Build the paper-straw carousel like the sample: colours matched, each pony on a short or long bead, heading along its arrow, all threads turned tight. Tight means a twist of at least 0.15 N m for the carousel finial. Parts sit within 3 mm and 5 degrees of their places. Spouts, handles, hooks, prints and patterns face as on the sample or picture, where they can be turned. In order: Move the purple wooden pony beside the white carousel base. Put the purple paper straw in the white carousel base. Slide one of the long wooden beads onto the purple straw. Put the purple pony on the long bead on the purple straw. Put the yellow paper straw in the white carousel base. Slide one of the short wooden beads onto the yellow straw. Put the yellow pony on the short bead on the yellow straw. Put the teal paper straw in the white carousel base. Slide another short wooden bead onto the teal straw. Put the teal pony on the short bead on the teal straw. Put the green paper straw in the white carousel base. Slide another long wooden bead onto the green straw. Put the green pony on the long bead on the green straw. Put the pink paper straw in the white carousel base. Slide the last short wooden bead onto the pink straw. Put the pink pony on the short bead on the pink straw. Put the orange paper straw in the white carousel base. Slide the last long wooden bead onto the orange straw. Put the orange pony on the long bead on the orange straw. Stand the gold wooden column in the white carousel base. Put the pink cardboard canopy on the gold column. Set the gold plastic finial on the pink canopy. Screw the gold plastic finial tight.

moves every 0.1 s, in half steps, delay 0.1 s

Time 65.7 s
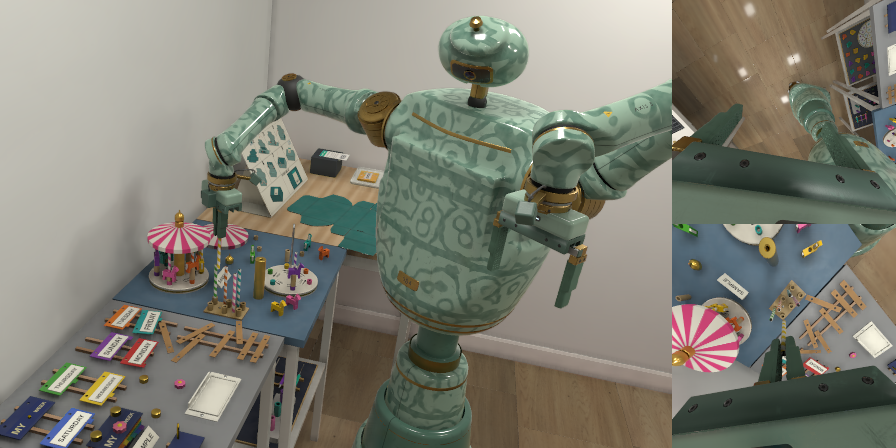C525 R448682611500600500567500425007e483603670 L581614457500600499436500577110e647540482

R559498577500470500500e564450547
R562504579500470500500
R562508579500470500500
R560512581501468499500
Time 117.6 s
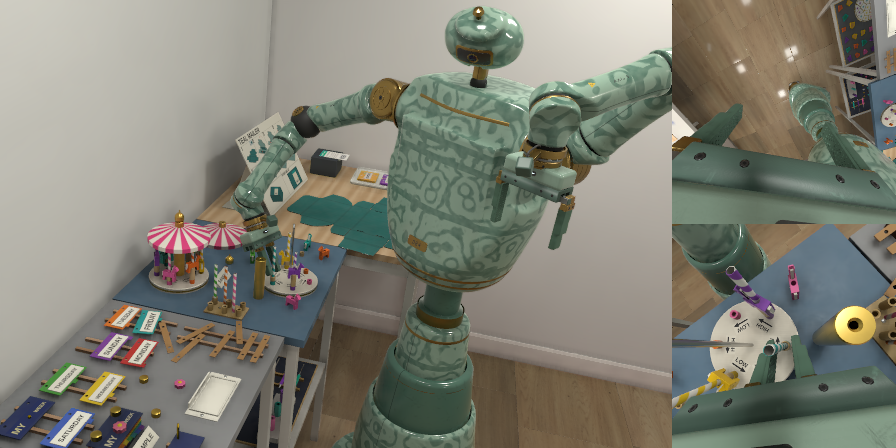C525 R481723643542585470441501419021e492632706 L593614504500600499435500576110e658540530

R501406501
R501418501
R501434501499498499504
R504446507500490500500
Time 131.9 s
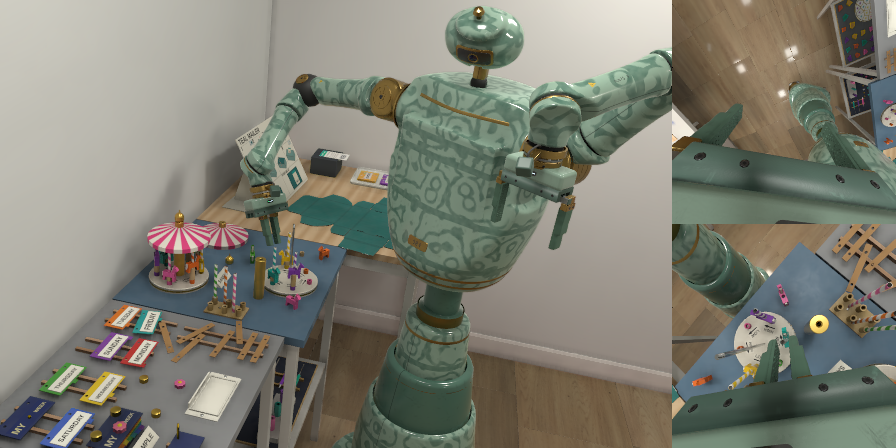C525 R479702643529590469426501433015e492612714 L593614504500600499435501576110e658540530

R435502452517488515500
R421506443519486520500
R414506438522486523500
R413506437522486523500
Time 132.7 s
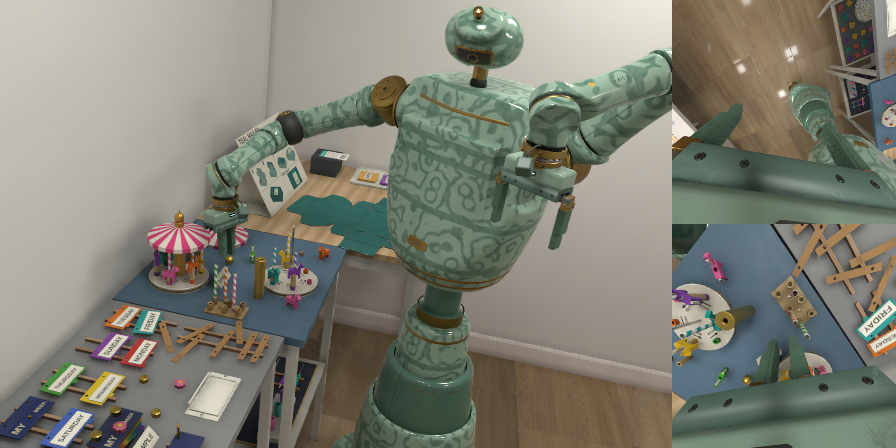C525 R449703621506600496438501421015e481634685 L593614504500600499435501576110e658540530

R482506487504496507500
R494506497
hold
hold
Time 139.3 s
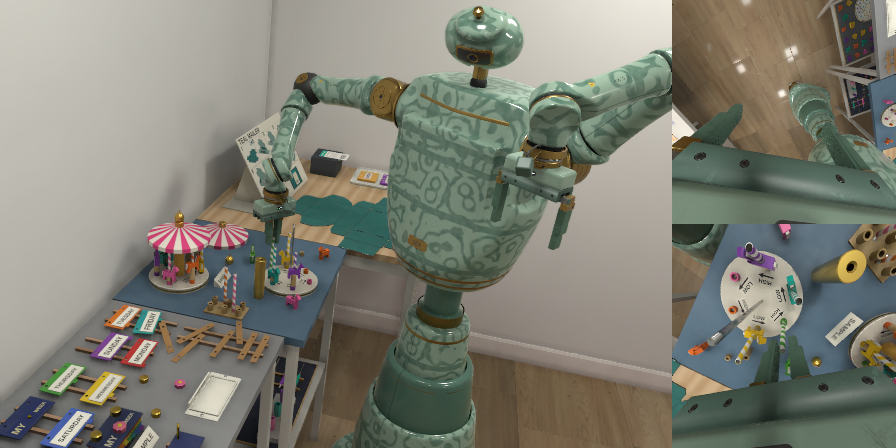C525 R477709658501600501422501437014e492611714 L593614504500600499435500576110e658540530

R493468504499506499500
R484482507497510497500
R469492513493516496500
R457498519492524494500
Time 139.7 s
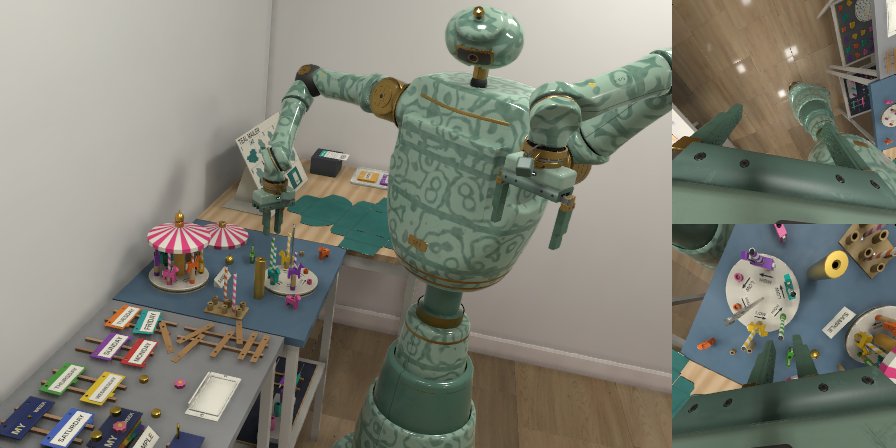C525 R476702659501600500420501440025e493605716 L593614504500600499435500576110e658540530

R447504523490530495500
R444512525490534495500
R441518525487534495500
R441524525487534495500
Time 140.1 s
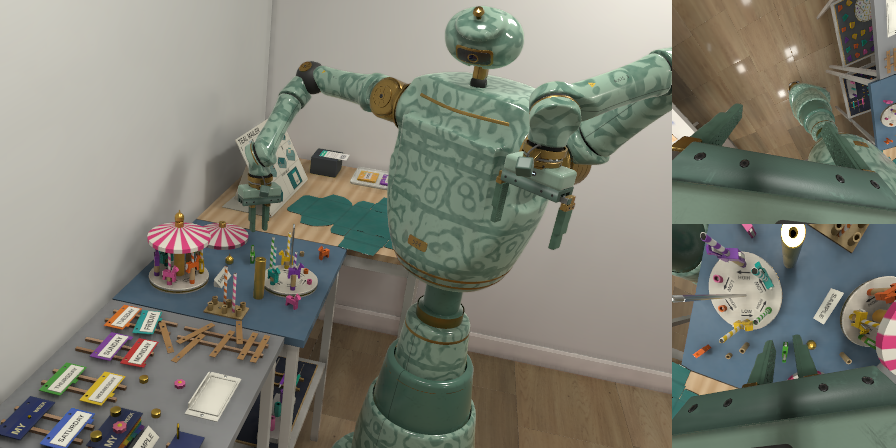C525 R465703664505600493409501458025e493604716 L593614504500600499435500576110e658540530

R441526525489534497500
R441526525489534497500
R438524525489534500500
R440526524487534501500
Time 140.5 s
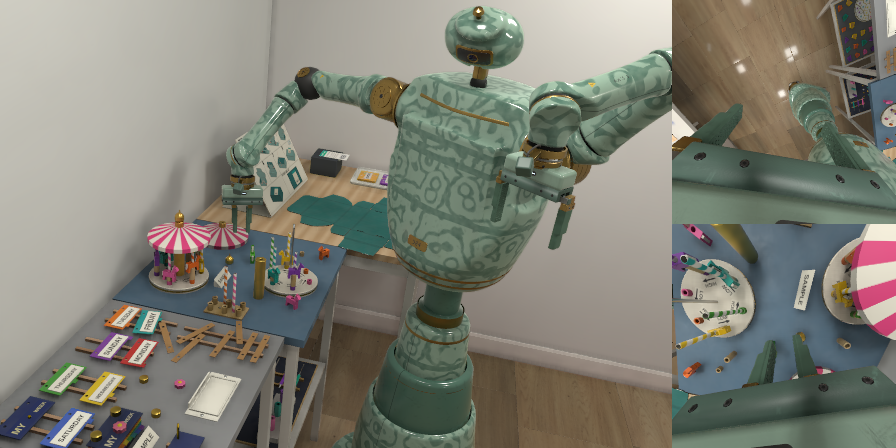C525 R453709669505598483402502482025e492608715 L593614504500600499435500576110e658540530

R440526524487534501500
R440526527487534501500
R437526527489534503500
R438526525489534503500
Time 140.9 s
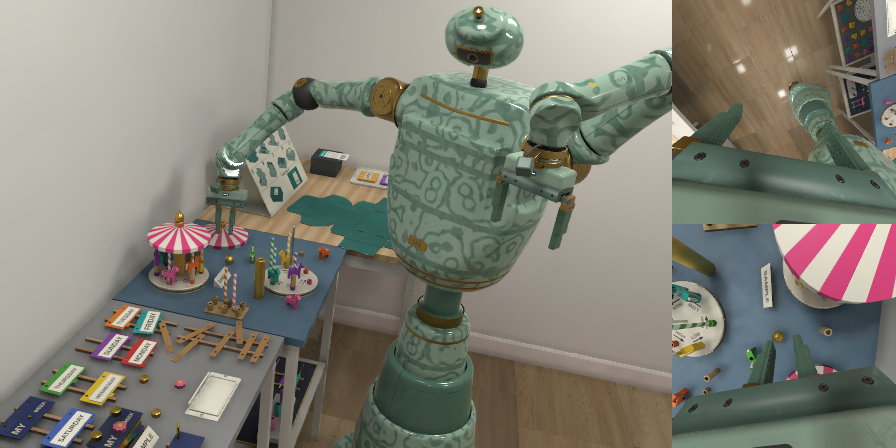C525 R440714674500596473400502507025e491616712 L593614504500600499435500576110e658540530

R443526524489532503500
R447524523490530504500
R460522516493522504500
R473518509496514504500
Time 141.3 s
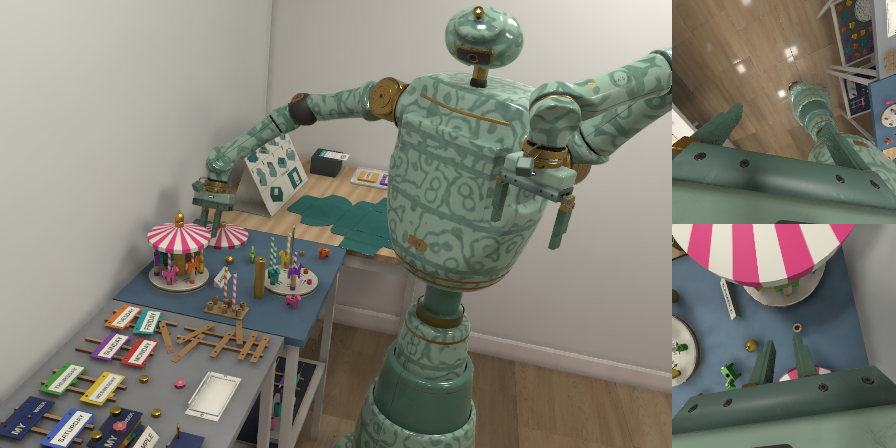C525 R427720679491594466405502530025e490626707 L593614504500600499435500576110e658540530

R487514504
R496508501
R500504500
hold
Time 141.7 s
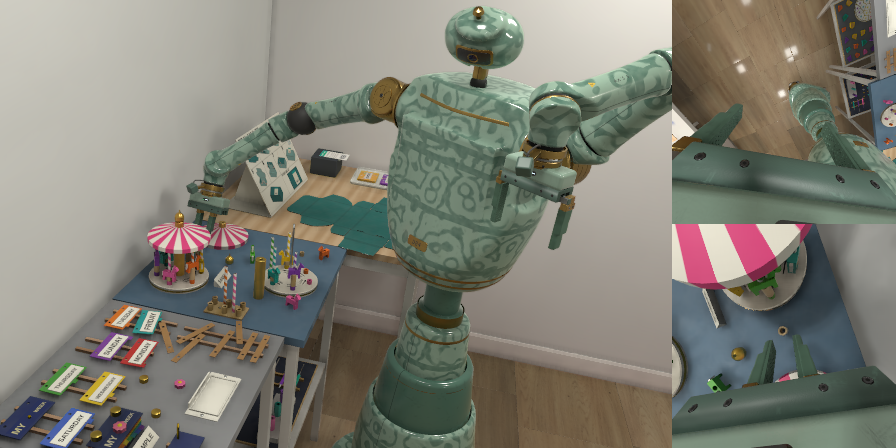C525 R424723680488593465407501536025e490631704 L593614504500600499435500576110e658540530

hold
hold
R495514486
R488528473
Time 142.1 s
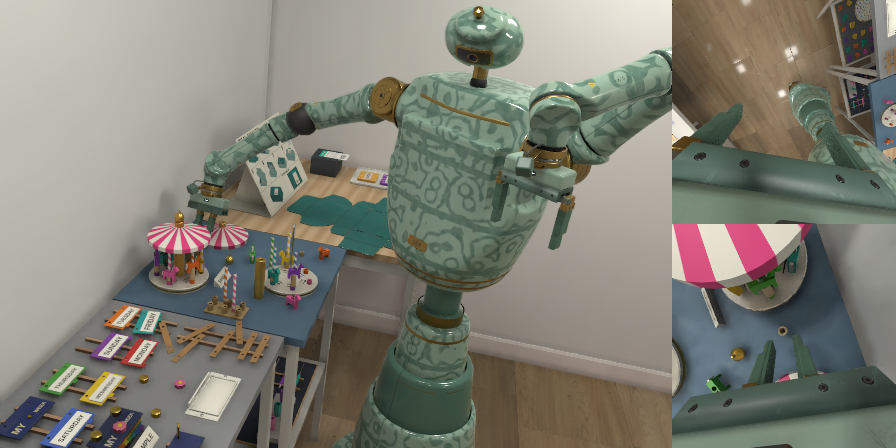C525 R424723680487593465407501536025e490631703 L593614504500600499435500576110e658540530

R491536473
R495532486
R499524496
R500514500
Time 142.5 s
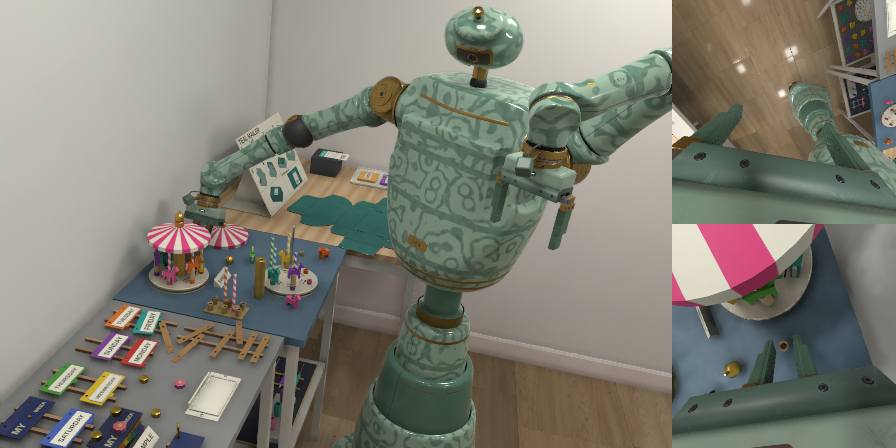C525 R422730675488593465407501536025e488638695 L593614504500600499435500576110e658540530

hold
hold
hold
R500500500500500500496
hold
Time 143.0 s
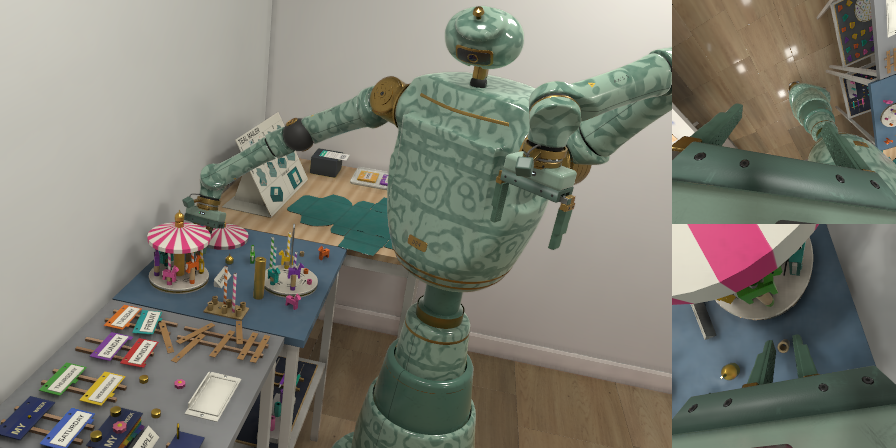C525 R422732675487593465407501536025e488639693 L593614504500600499435500576110e658540530

hold
R500498500500500500496
hold
R501500501500500500496
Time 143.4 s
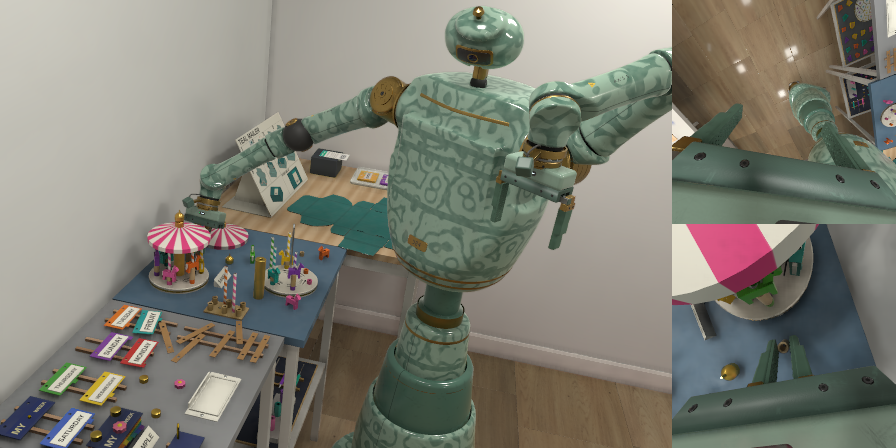C525 R422732675488593465407501536017e488640693 L593614504500600499435500576110e658540530

hold
R500500500500500500496
hold
hold
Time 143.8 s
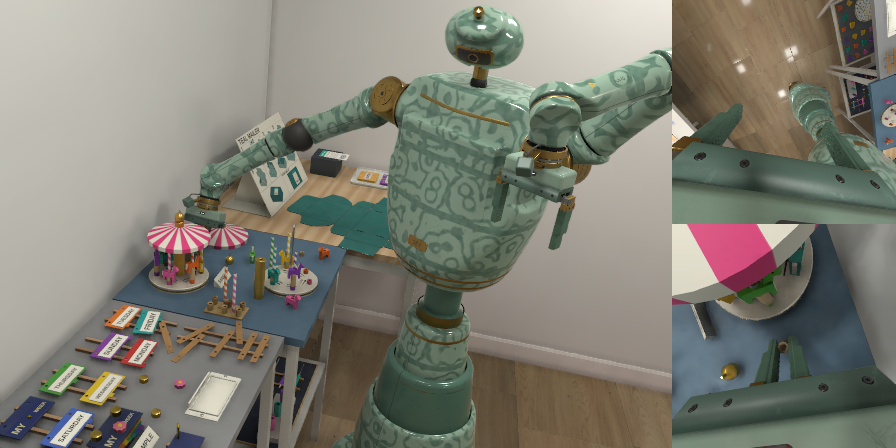C525 R422732675488593465407501536014e488640693 L593614504500600499435500576110e658540530

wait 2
R500496500
R500490500
R501482501
R506476500500498500500
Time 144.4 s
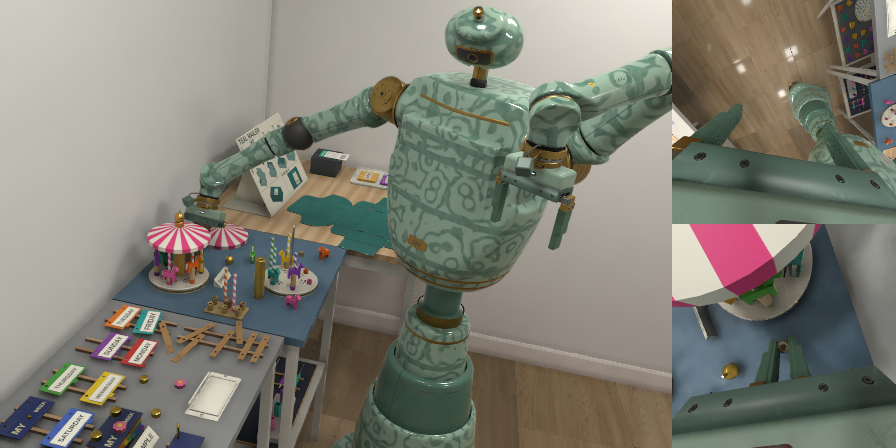C525 R422730675488593465407501536013e488639694 L593614504500600499435500576110e658540530

R518468496500490500500
R533464491500482500500e504452548
R547460486500474500500
R560458482499468499500
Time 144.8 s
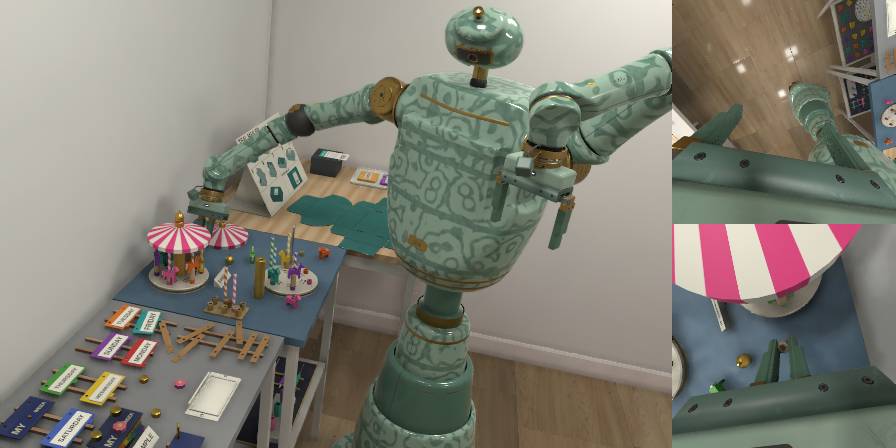C525 R426724674490593464404500527013e489631702 L593614504500600499435500576110e658540530

R564456480499462499500
R566456482499462499500
R564456480499462499500
R563456482499462499500
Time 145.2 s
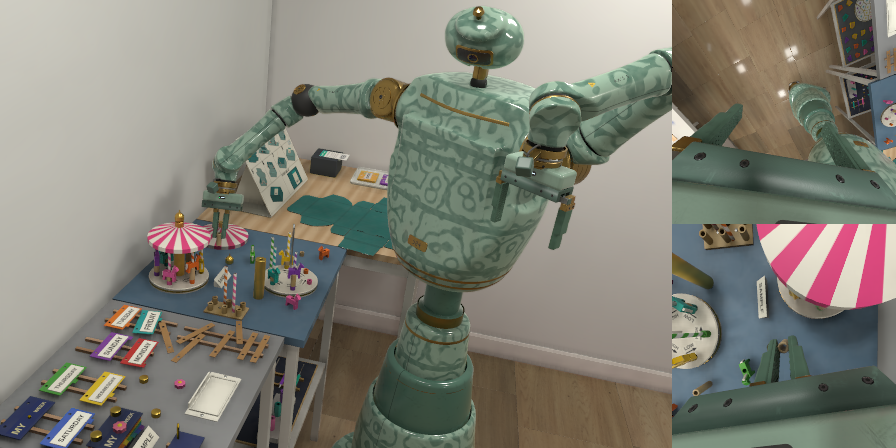C525 R440715671500593463400501502013e491619711 L593614504500600499435501576110e658540530

R564456483499462499500
R566456482499464499500
R566458482499464499500
R564458483500462500500
